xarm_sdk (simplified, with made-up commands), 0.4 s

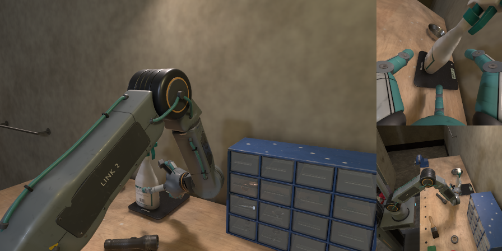R 622 181 1029, 27 90 -34, 96 -27 7, 112, tips 0 -64 146, 55 32 146, -55 32 147. Camera -32 -344 1411, 83 52 -20, 53 -85 -1
arm.set_servo_cartesian([622.2, 181.5, 1029.3, 168.9, -69.5, 85.0])
arm.set_gripper_position(668)
arm.move_thumb(0.0, -64.0, 146.4)
arm.move_index(55.2, 31.8, 146.4)
arm.move_middle(-55.3, 31.9, 146.6)

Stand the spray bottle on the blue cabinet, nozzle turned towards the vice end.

arm.set_servo_cartesian([634.0, 186.7, 1021.2, 179.9, -73.9, 67.1])
arm.set_gripper_position(670)
arm.move_thumb(0.0, -63.7, 146.4)
arm.move_index(55.2, 31.6, 146.3)
arm.move_middle(-55.3, 31.8, 146.5)
